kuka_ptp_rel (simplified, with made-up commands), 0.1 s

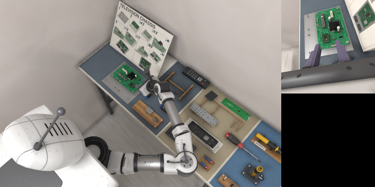R joints 55 88 -89 118 -64 48 -37, 674 202 98, 1 77 -64, 100 -1 1, 37. Torso joints 541. Base. Camera 245 -395 1282, 28 41 -87, 70 -71 -10

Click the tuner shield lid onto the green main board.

PTP_REL {A1 3.28, A2 -0.53, A3 0.24, A4 1.50, A5 0.96, A6 1.65, A7 -1.65}
